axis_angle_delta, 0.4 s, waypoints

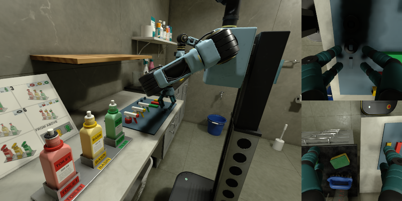R 348 -348 254, 0 0 -100, 0 100 0, 112, tips 19 -66 131, 19 66 131, -19 66 131, -19 -66 131. L 328 -24 35, 0 0 -100, 100 4 0, 35, tips 19 26 131, 19 -26 131, -19 -25 131, -19 25 131. Base. Camera 70 795 376, 39 -86 -34, -90 -43 4

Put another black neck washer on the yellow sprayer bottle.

right position: 0.0 0.0 0.0; rotation: -0.90 -0.42 0.12 0.1
left position: 0.1 -0.1 -1.3; rotation: 0.14 0.01 -0.99 0.6; gripper: 3.5; thumb: 0.0 0.0 0.0; index: 0.0 0.0 0.0; middle: 0.0 0.0 0.0; ring: 0.0 0.0 0.0
